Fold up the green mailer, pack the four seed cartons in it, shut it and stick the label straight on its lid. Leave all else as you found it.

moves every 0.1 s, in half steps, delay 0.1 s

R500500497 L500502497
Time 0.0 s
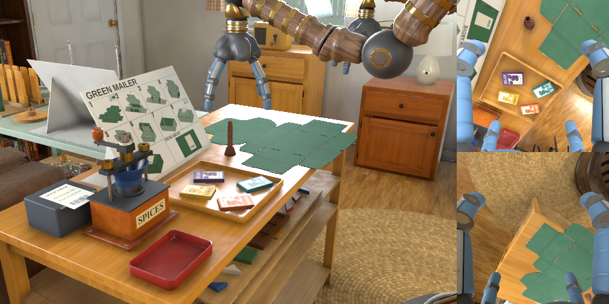C521 R627577673500600500432500426195t500390679i609500679m500609679r391500679e725515638 L506576553500600500568500574196t500610679i610500679m500390679r390500679e590538499

B502496505
B505485517
B511470533
B516458545
B518453551
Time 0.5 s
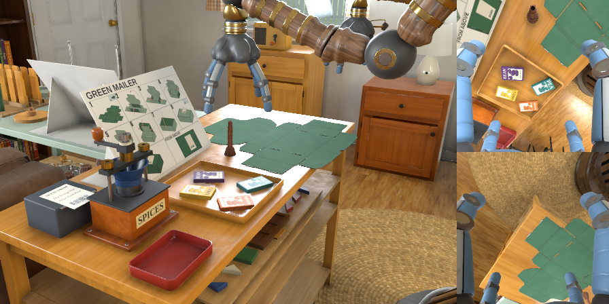C521 R615576676500600500439500421195t500390679i609500679m500609679r391500679e717515651 L505577546500600500561500579196t500610679i610500679m500390679r390500679e594538501

B518453551
B516459545
B512470533
B506486517
hold
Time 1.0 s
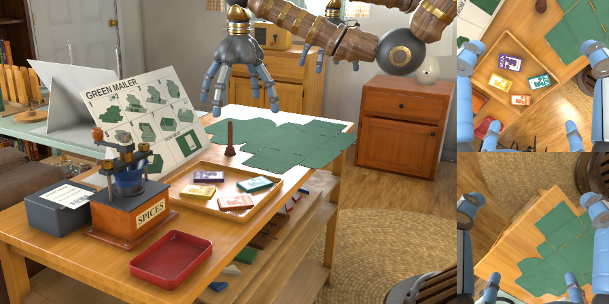C521 R597577685500600499451499413195t500390679i609500679m500609679r391500679e701515672 L507577541500600499549500587196t500610679i610500679m500390679r390500679e601538506

hold
L505498491
hold
hold
hold
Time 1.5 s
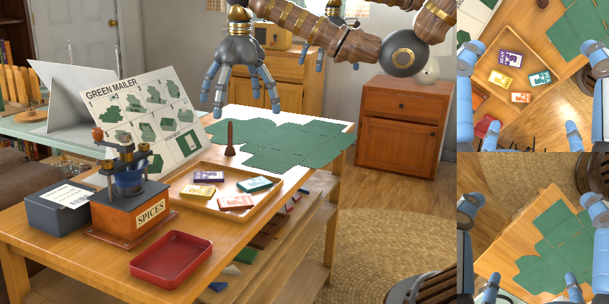C521 R598576682500600500451500413195t500390679i609500679m500609679r391500679e701515671 L507576538500600500549500587196t500610679i610500679m500390679r390500679e601538505

hold
hold
hold
L504500494
L501500497
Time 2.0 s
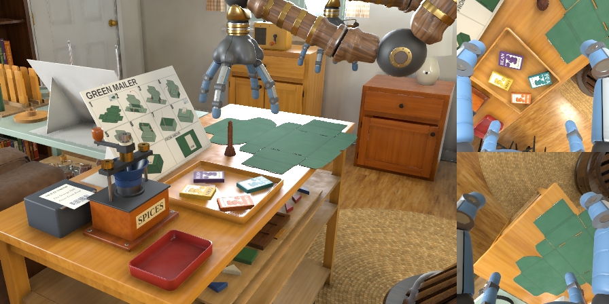C521 R598576683500600500451500413195t500390679i609500679m500609679r391500679e701515671 L507576539500600500549500587196t500610679i610500679m500390679r390500679e601538505

R500502500 L498500501
L496498502499502503500
L496494500499504503500
L496490497500506504500
L494488496499506507500e492498493
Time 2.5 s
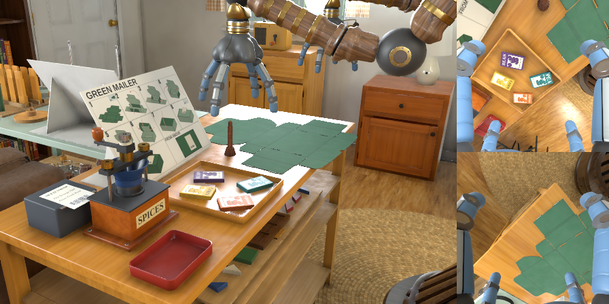C521 R597577683500600500451500413195t500390679i609500679m500609679r391500679e701515671 L506575539498600499552502586196t500610679i610500679m500390679r390500679e601538506

L492486497499508507500e490496489
L490482498497508508500e487496491
L489480501497510508500e489496492
L489480501497512508500e489496492
L489476501496512511500e490496489
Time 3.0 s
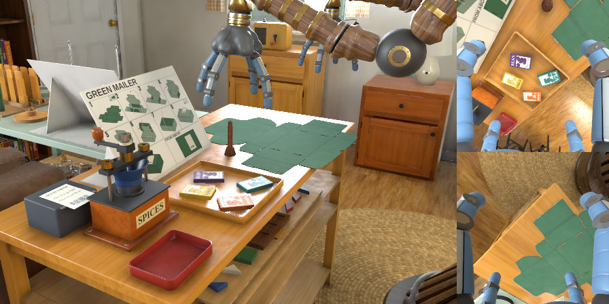C521 R598577683500600500451500413195t500390679i609500679m500609679r391500679e701515671 L503570540490600497559508581196t500610679i610500679m500390679r390500679e599538503

L490474502497514512500e491498486
L493474503497516512500e490496485
L493474503494518512500e490496485
L493472503494518512500e488496484
L494472507493518514500e490498483
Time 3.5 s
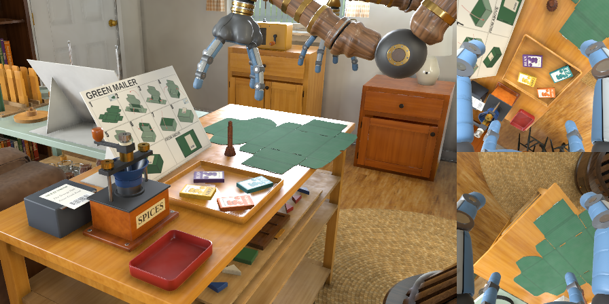C521 R598577683500600500451500413195t500390679i609500679m500609679r391500679e701515671 L500562541479598495569519570196t500610679i610500679m500390679r390500679e597538498

L496472511493520514500e491498480
L501474511493522512500e491498480
L502474510493524512500e492498477
L506476513493524512500e492498475
L510478515491526513500e492498475
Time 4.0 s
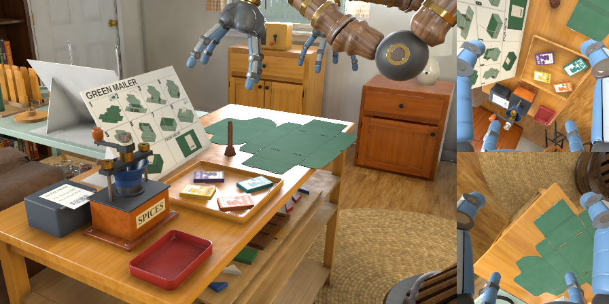C521 R598577683500600500451500413195t500390679i609500679m500609679r391500679e701515671 L499554545465593494579533552196t500610679i610500679m500390679r390500679e596538492

L514480516491526513500e494498474
L518482516491526513500e496500473
L522486518490528511500e496500473
L527490520489530510500e495498471
L531492519489530510500e497498470
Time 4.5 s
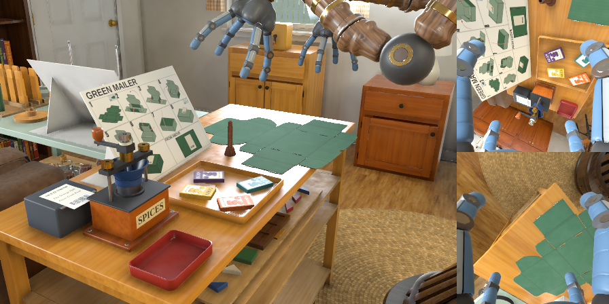C521 R598577683500600500451500413195t500390679i609500679m500609679r391500679e701515671 L504549550453588495584547526196t500610679i610500679m500390679r390500679e596539484

L535496519489530510500e501500469
L541502521488530508500e501500469
L545504521490532507500e501500469
L551508520489532505500e505502469
L555512518489532505500e505502469
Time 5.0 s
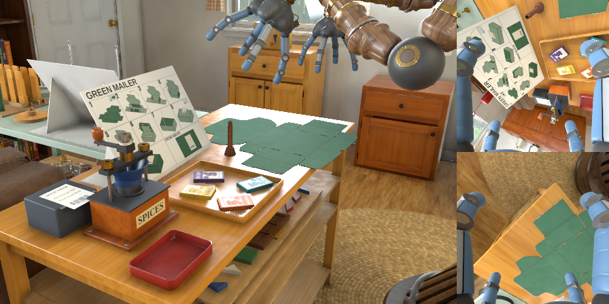C521 R598577683500600500451500413195t500390679i609500679m500609679r391500679e701515671 L515549556445584501583555495196t500610679i610500679m500390679r390500679e598540475

L560514518489532505500e505500469
L563518517490532502500e508500470
L568520517489532501500e509500472
L571522515489530501500e509500472
L572522512491530500500e510502471
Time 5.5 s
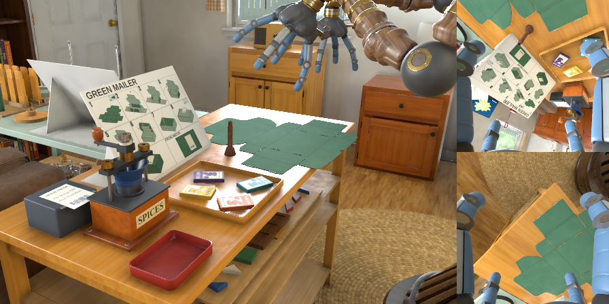C521 R598577683500600500451500413195t500390679i609500679m500609679r391500679e701515671 L532554562443582509575556465196t500610679i610500679m500390679r390500679e602541466

L576524511491530500500e513502472
L579524509493530499500e514502473
L581522508492530497500e517504474
L580522506494530496500e518504478
L580522506494528496500e518504478
